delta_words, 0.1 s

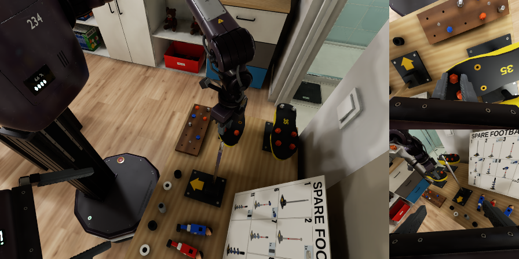R -165 335 85, 68 56 48, 35 33 -88, 110. L 99 520 386, 0 100 0, 68 0 73, 24. Base. Camera 669, 0 81 59, 100 0 0

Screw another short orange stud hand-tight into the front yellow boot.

R right 0 tipaway 0 L up 1 ccw 5 close 15 B500500500
